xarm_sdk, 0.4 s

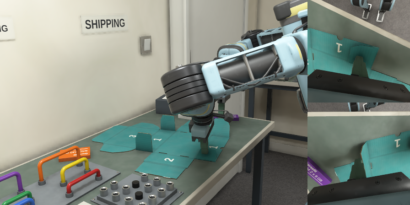R 374 -161 869, 0 6 -100, 0 100 6, 0. L 377 70 821, 1 -26 -97, 0 97 -26, 0. Base. Camera 104 1054 1265, 41 -87 -26, -91 -42 -4
right.set_servo_cartesian([374.3, -161.3, 868.9, 176.8, 0.2, 179.9])
right.set_gripper_position(0)
left.set_servo_cartesian([377.4, 70.4, 820.7, -164.9, 0.4, 179.9])
left.set_gripper_position(0)
base.move(0.0, 0.0, 0.0)

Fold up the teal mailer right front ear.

right.set_servo_cartesian([375.2, -109.9, 863.2, 162.7, 0.4, 179.9])
right.set_gripper_position(1)
left.set_servo_cartesian([376.5, 70.6, 814.6, -164.9, 0.1, 179.8])
left.set_gripper_position(3)
base.move(0.1, 0.0, 0.0)
